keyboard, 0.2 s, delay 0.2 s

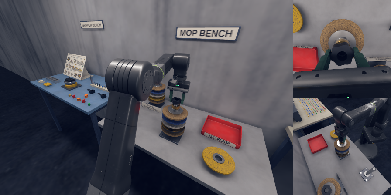R 171 366 602, 0 100 0, -90 0 44, 54. Camera 633, 0 50 87, 100 0 0

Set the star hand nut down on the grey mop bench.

> q23 x10
